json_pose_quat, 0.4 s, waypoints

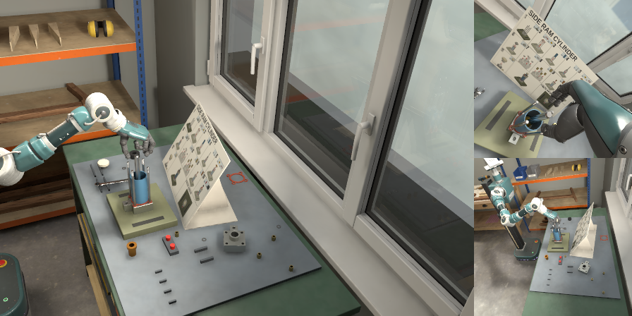R 651 -418 1045, 0 0 -100, 100 0 0, 44, tips 15 17 125, 24 76 126, 7 76 125, -10 40 61, -22 40 55. Base. Camera 323 -1708 1920, 40 73 -56, 90 -44 6
{"arm": {"position": [0.651, -0.418, 1.045], "rotation": [0.001, 0.707, 0.708, -0.001], "gripper": 0.044, "thumb": [0.015, 0.017, 0.125], "index": [0.024, 0.076, 0.126], "middle": [0.007, 0.076, 0.125], "ring": [-0.010, 0.040, 0.061], "little": [-0.022, 0.040, 0.055]}, "base": [0.000, 0.000, 0.000]}

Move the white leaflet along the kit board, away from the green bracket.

{"arm": {"position": [0.651, -0.418, 1.073], "rotation": [0.001, 0.706, 0.708, -0.001], "middle": [0.007, 0.075, 0.125], "ring": [-0.010, 0.040, 0.066], "little": [-0.022, 0.039, 0.058]}}
